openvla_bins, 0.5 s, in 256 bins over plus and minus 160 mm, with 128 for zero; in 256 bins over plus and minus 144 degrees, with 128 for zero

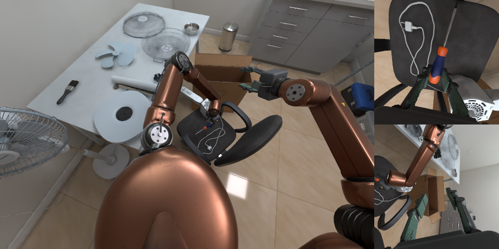R 266 -215 578, -25 -48 84, -17 -84 -52, 60. L 198 -6 1052, 7 39 92, -56 -75 36, 32. Camera 1517, 0 -43 -90

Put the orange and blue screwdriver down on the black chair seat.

128 128 128 128 128 128 111 129 156 187 128 128 128 0
